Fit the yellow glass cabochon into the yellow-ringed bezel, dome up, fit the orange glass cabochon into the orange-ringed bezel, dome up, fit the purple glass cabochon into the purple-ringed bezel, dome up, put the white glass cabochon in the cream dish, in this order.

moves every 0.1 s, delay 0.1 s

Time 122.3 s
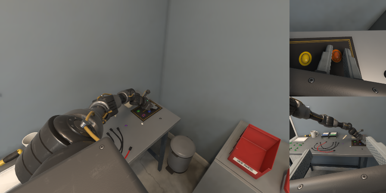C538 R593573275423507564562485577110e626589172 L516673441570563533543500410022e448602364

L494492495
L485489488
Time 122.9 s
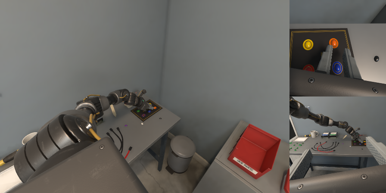C538 R593573275423507564562485577110e626589172 L505667432570563532541500409022e423601357

L459496465499503500500
L460498465
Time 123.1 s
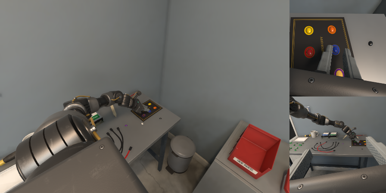C538 R593573275423507564562485577110e626589172 L497666424571564531540501408022e412597354

L459500465499502500500
L459501465500503500500e462475482
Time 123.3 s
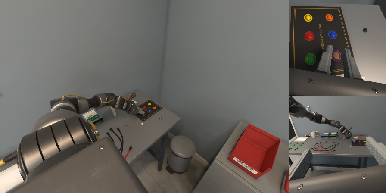C538 R593573275423507564562485577110e626589171 L488665417571564530539500408022e402591350

L459502465500503500500e466476482
L462503468500502500500e471479482
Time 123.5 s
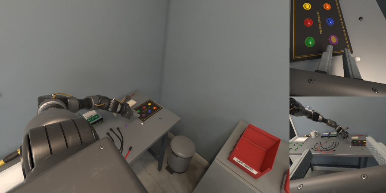C538 R593573275423507564562485577110e626589172 L482666412571564528537500407022e398589349

L467504473500502500500e477484483
L473505478e483491485
